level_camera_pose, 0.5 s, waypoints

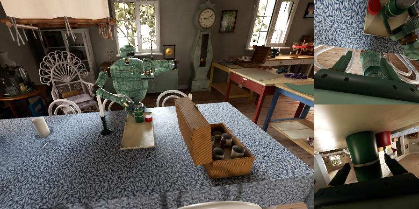R -176 607 1074, 67 22 -71, 72 0 69, 95. L -96 442 1245, -1 100 -1, -100 -1 -1, 78. Base. Camera 683, -1 44 90, 100 3 0
R456652518567522429572500569095 L476611561499600499400499499078 B500500500

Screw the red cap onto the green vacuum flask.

R458653515567522429572500569095
